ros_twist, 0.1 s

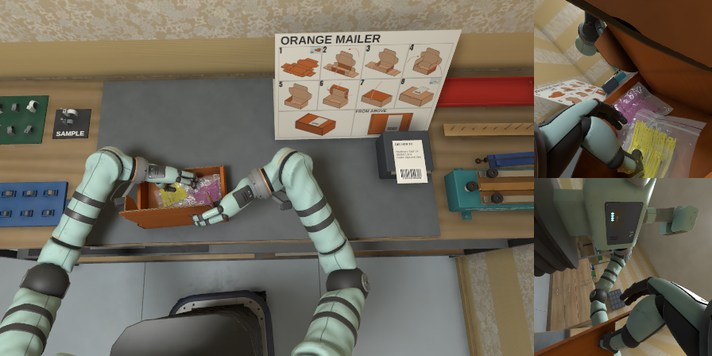R 392 -84 1005, 1 79 -61, -58 51 64, 60, tips 13 2 105, 18 75 106, 3 75 105. L 501 1 830, -13 -33 -94, -4 95 -32, 46, tips 14 -10 100, 18 -69 105, 3 -69 105. Base. Camera 222 -198 1808, 28 -2 -96, -9 -100 0

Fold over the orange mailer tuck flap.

right_twist: {linear: {x: 0.004, y: 0.061, z: 0.015}, angular: {x: 0.27, y: 0.57, z: -0.23}}
right_gripper: {position: 0.060}
right_thumb: {thumb_x: 0.000, thumb_y: 0.000, thumb_z: 0.000}
right_index: {index_x: 0.000, index_y: 0.000, index_z: 0.000}
right_middle: {middle_x: 0.000, middle_y: 0.000, middle_z: 0.000}
left_twist: {linear: {x: 0.000, y: 0.000, z: 0.000}, angular: {x: 0.00, y: 0.00, z: 0.00}}
left_gripper: {position: 0.055}
left_thumb: {thumb_x: 0.000, thumb_y: 0.000, thumb_z: 0.000}
left_index: {index_x: 0.000, index_y: 0.000, index_z: 0.000}
left_middle: {middle_x: 0.000, middle_y: 0.000, middle_z: 0.000}
cmd_vel: {linear: {x: 0.000, y: 0.000}, angular: {z: 0.00}}
